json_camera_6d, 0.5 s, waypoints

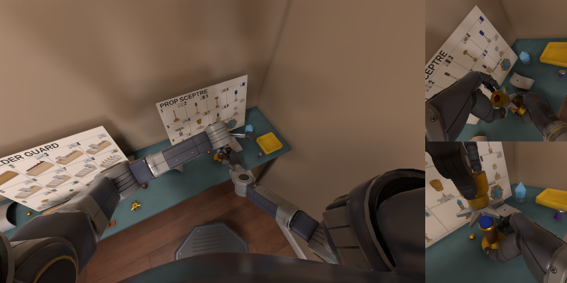R 43 81 846, -61 4 79, 53 -72 44, 29, tips 22 17 125, 18 77 125, 7 45 63, -10 42 56, -22 42 51. L 39 -1 721, 2 54 84, -5 84 -54, 46, tips 15 -16 124, 24 -77 125, 6 -77 126, -10 -40 65, -22 -40 59. Base. Camera 1572, 0 -54 -84
{"right": {"position": [0.043, 0.081, 0.846], "rotation": [-0.595, -0.688, -0.416, 0.528, -0.725, 0.442], "gripper": 0.029, "thumb": [0.022, 0.017, 0.125], "index": [0.018, 0.077, 0.125], "middle": [0.007, 0.045, 0.063], "ring": [-0.010, 0.042, 0.056], "little": [-0.022, 0.042, 0.051]}, "left": {"position": [0.039, -0.001, 0.721], "rotation": [0.998, 0.037, -0.041, -0.053, 0.840, -0.539], "gripper": 0.046, "thumb": [0.015, -0.016, 0.124], "index": [0.024, -0.077, 0.125], "middle": [0.006, -0.077, 0.126], "ring": [-0.010, -0.040, 0.065], "little": [-0.022, -0.040, 0.059]}, "base": [0.000, 0.000, 0.000]}

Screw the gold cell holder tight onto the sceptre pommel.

{"right": {"position": [0.045, 0.088, 0.856], "rotation": [-0.602, -0.693, -0.397, 0.528, -0.718, 0.453], "gripper": 0.013, "thumb": [0.016, 0.031, 0.123], "index": [0.016, 0.065, 0.123], "middle": [0.007, 0.045, 0.063], "ring": [-0.011, 0.042, 0.056], "little": [-0.021, 0.041, 0.051]}, "left": {"position": [0.038, -0.001, 0.722], "rotation": [0.742, -0.565, 0.361, 0.671, 0.623, -0.403], "gripper": 0.046, "thumb": [0.015, -0.016, 0.124], "index": [0.024, -0.077, 0.125], "middle": [0.006, -0.077, 0.126], "ring": [-0.010, -0.040, 0.065], "little": [-0.021, -0.039, 0.059]}, "base": [0.000, 0.000, 0.000]}
